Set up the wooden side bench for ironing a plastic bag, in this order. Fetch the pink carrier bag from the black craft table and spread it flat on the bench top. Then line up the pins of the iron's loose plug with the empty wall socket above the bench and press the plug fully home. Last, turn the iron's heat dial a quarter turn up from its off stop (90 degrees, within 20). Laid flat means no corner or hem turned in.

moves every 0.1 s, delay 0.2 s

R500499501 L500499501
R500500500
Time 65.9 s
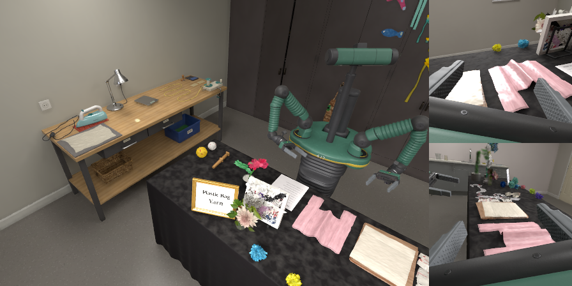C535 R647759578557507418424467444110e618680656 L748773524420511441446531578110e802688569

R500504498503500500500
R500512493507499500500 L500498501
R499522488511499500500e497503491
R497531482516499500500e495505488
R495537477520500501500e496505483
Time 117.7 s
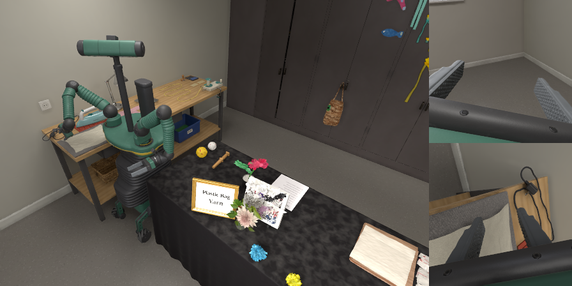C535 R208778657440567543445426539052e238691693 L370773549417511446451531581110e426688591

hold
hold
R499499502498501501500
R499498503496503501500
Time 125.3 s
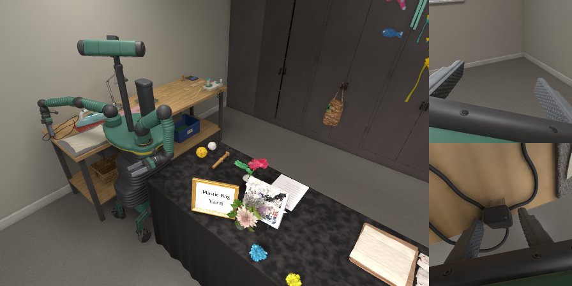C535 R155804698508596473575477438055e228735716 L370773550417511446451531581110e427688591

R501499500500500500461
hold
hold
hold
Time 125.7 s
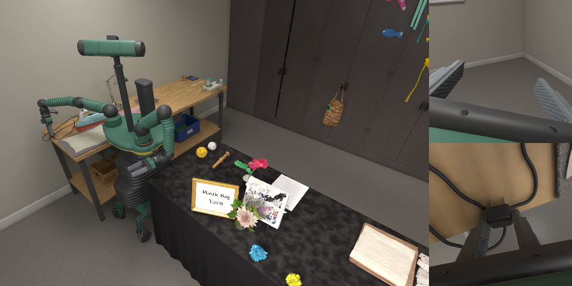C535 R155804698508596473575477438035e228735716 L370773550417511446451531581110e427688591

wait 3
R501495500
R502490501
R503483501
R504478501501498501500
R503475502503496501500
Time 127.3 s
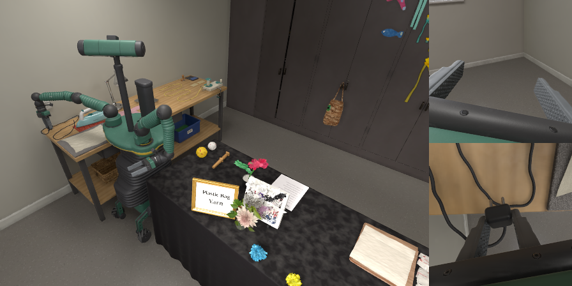C535 R155786701506600495592493462035e229722713 L370773549417511445451531581110e427688591

R497485505510485503500
R497486505510485503500
R497485505510484504500
R497485506510484504500e504491505
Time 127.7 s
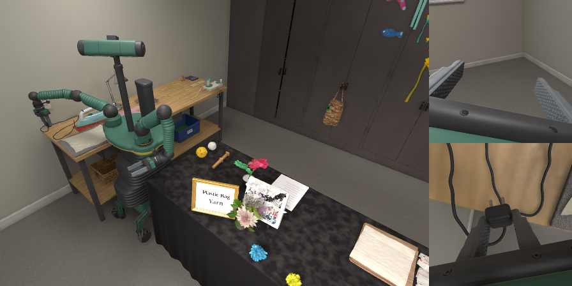C535 R154781703500599511599501484035e230717712 L370773550417511445451531581110e427688591

R497485507509484504500e504492506
R495487508509485503500e505491503
R494487510510484503500
R493488512510484504500
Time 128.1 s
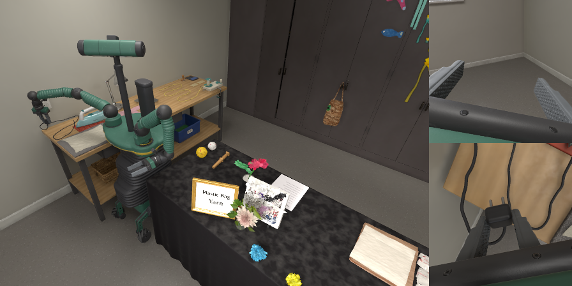C535 R152775706491597523599507508035e232713714 L370773550417511445451531581110e427688591

R492488514510484504500
R492488515510485504500
R491489514510485504500
R491489514510484504500
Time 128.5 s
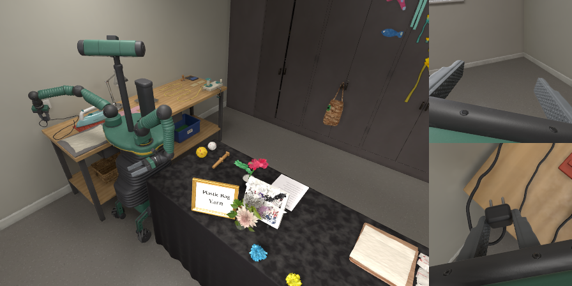C535 R148771711480592534594509531035e235709717 L370773550417511445451531581110e427688591

R491488514510484503500
R491488514510484504500
R491488513509484504500
R492488514509484504500
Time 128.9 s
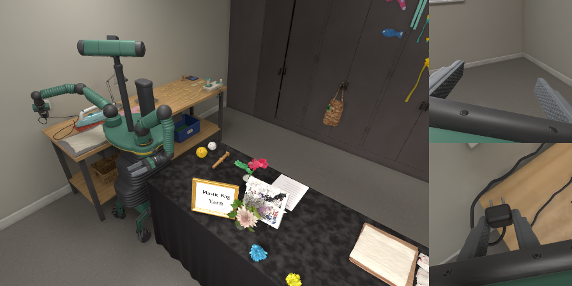C535 R143767717466585541584508554035e238706721 L370773549417511445451531581110e427688591

R492488513509485503500
R492490512509486503500
R493491510508488503500
R495493507506491503500
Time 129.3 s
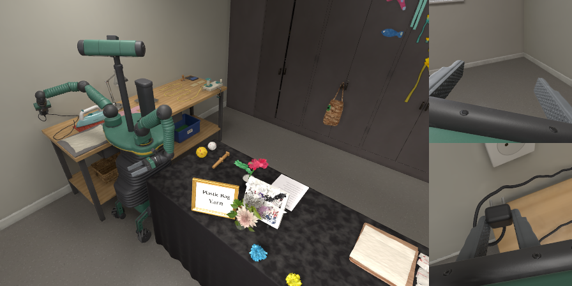C535 R140763722453578542570503572035e242703725 L370773550417511445451531581110e427688591

R498494504503495502500
R500496502501498501500
hold
hold
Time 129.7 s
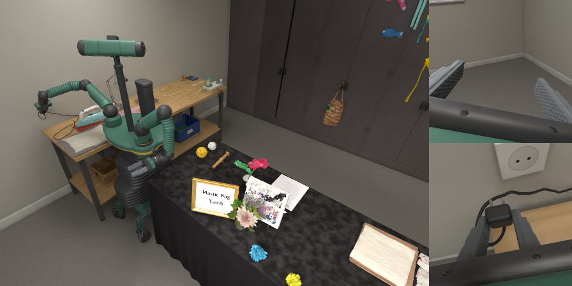C535 R138762725448574542563500577035e245702727 L370773550417511445451531581110e427688591

hold
R501498504
R501498508
R502498514500500499500
R502497519e504505509
R502497523499500499500
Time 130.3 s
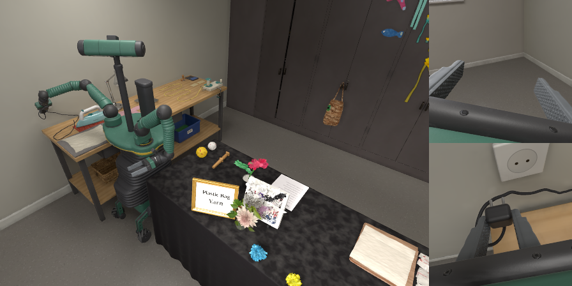C535 R138762727448574542563500578035e245702728 L370773550417511446451531581110e427688591

R502498524
R503497523500500499500
R503497521500500499500
R502498516
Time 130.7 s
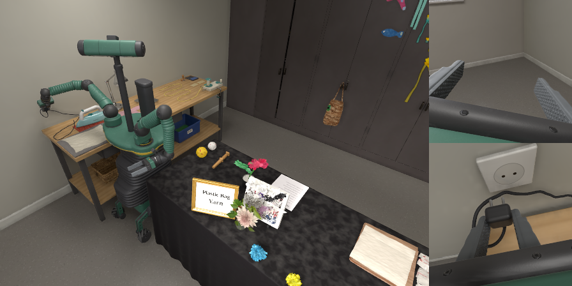C535 R138762736449575541563500578035e247704732 L370773550417511446451531581110e426688591

R502498510
R501498505500500500500
hold
R501498500
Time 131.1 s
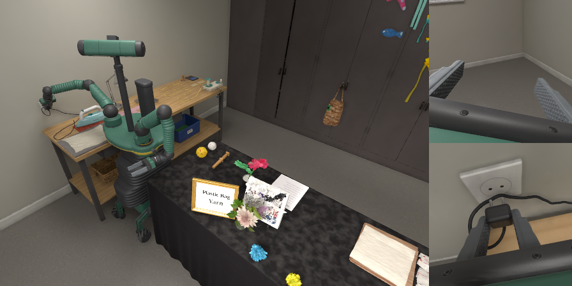C535 R139761742450576541563500577035e248704734 L370773550417511446451531581110e426688591

hold
hold
R501502500
R501507500
R501513500
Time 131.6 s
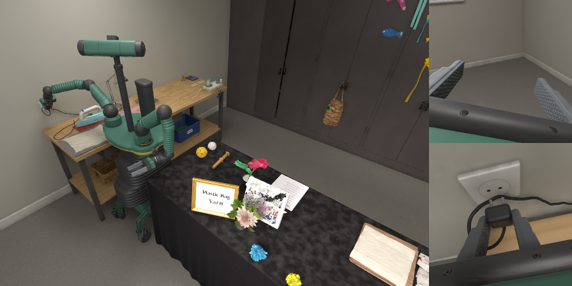C535 R139761742450576541563500577035e248705734 L370773550417511446451531581110e426688591

R501516500
R499512502
R497506504
R497497504
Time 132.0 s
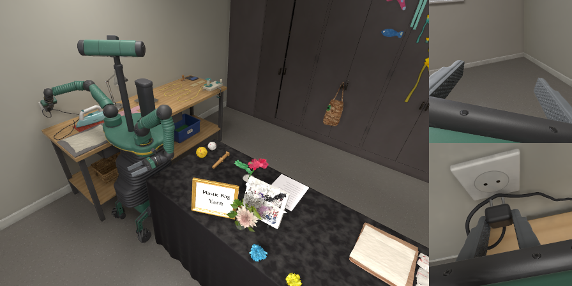C535 R139768742450576541563499577035e248707735 L370773550417511446451531581110e426688591

R497490502
R499483501
R500482501
R501484500
